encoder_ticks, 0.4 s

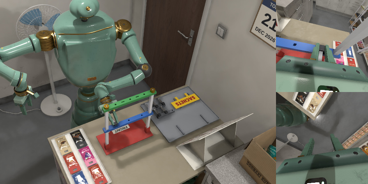R joints 94 76 -82 108 -128 120 -69, 399 -411 352, 1 0 -100, 87 -49 0, 55. L joints 70 15 -97 99 44 -112 -43, 533 39 225, 84 14 -52, 16 -99 0, 19. Torso joints 453. Base. Camera 1556 -291 1543, -65 29 -70, 35 94 7
3113,2915,1109,3277,586,3419,1258,55,2841,2214,942,3177,2552,776,1564,19,453,0,0,2048

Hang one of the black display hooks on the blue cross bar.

3113,2914,1109,3277,586,3419,1257,55,2833,2212,933,3167,2538,788,1566,0,453,0,0,2048
